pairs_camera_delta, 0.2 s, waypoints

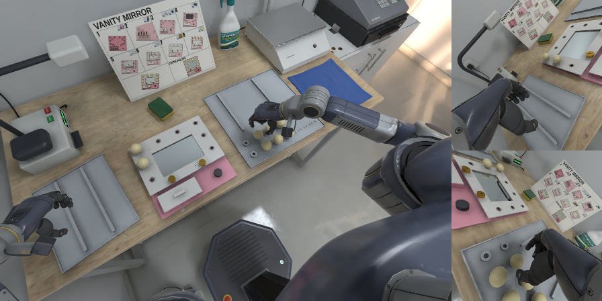R 128 -81 770, -4 44 90, -87 -46 18, 31, tips 15 15 124, 15 78 126, 6 44 74, -10 40 66, -22 39 59. L -413 172 533, -3 44 90, 17 89 -43, 52, tips 15 -14 124, 20 -79 125, 4 -81 126, -13 -81 122, -28 -82 109. Base. Camera 1611, 3 -44 -90

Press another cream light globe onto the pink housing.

R: position x=+0 y=+6 z=+13 rotation rx=+0.2 ry=+0.4 rz=-0.8 grip=+1 thumb thumb_x=+0 thumb_y=-1 thumb_z=+0 index index_x=+0 index_y=+0 index_z=+0 middle middle_x=-1 middle_y=+0 middle_z=-1 ring ring_x=+0 ring_y=+0 ring_z=+0 little little_x=+0 little_y=+0 little_z=+0 | L: position x=+0 y=+0 z=+0 grip=-1 thumb thumb_x=+0 thumb_y=+0 thumb_z=+0 index index_x=+0 index_y=+0 index_z=+0 middle middle_x=+0 middle_y=+0 middle_z=+0 ring ring_x=+0 ring_y=+0 ring_z=+0 little little_x=+0 little_y=+0 little_z=+0 | base forward=+0 left=+0 turn_left=+0.0
